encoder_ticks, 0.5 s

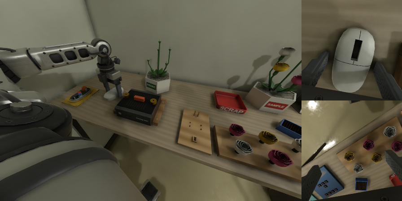R joints 145 43 -113 104 -48 98 -124, 359 -184 1023, 0 0 -100, 0 100 0, 110. L joints 64 100 -61 110 -85 92 20, 310 479 816, 0 0 -100, 15 -99 0, 78. Torso joints 238. Base. Head 40 40. Camera 105 55 1120, 59 49 -64, 64 -77 0
3701,2533,768,3228,1497,3166,637,110,2780,3183,1351,3305,1083,3092,2281,78,238,0,0,2048,2504,2505

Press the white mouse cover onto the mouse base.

3700,2533,768,3228,1497,3166,637,110,2779,3184,1350,3305,1083,3089,2280,40,238,0,0,2048,2503,2504
